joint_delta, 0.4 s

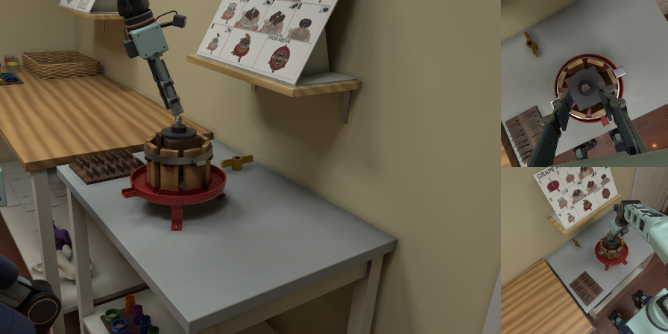R joints 103 -17 82 121 28 44 -27, 467 -90 264, 34 -8 -94, -16 -99 2, 48. Torso joints 295. Base. Camera 19 -1106 550, 51 77 -37, 84 -54 5

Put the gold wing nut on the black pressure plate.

R496530570490431434356500 T499 B500500500
